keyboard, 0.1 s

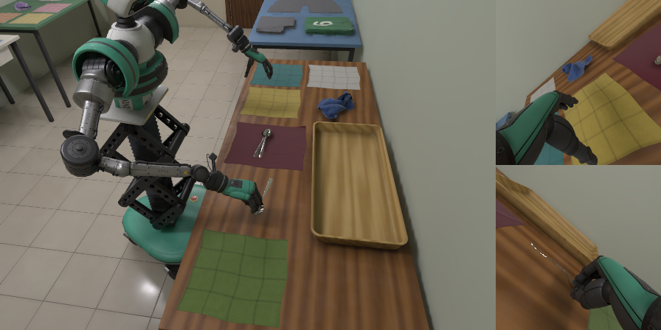R -10 837 752, 32 95 -2, 95 -32 -6, 0, tips 16 39 124, 20 54 125, 4 50 125, -12 50 122, -27 50 109. L 24 757 1523, 0 100 0, -99 0 16, 96, tips 15 12 123, 21 -106 124, 4 -106 125, -13 -107 122, -28 -104 102. Base. Camera 1680, -2 66 75, 100 3 0

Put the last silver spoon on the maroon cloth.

R> d1 r1 w16 q1
